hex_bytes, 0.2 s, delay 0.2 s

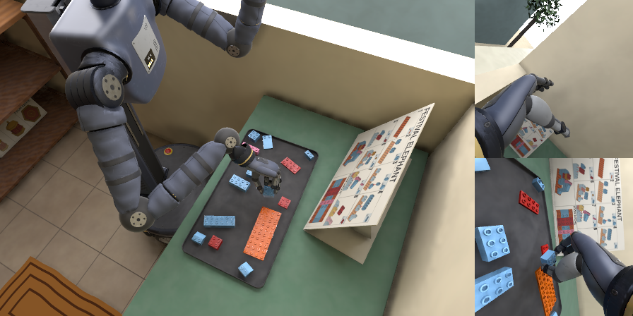R 48 933 453, 8 85 -52, 99 -1 13, 12, tips 27 29 124, 15 67 125, 6 45 63, -10 42 56, -22 41 51. L 184 426 716, 16 1 -99, -99 -5 -16, 96, tips 15 12 123, 21 -106 124, 4 -106 125, -13 -107 122, -28 -104 102. Camera 1785, -5 85 53, 100 5 0

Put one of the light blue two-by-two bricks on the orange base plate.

6E67D28CA8DB7FD998FFF7EE7F87FE800800800800800800800800800800800800800800800800800800000800800800800800800800800800800800800800800800
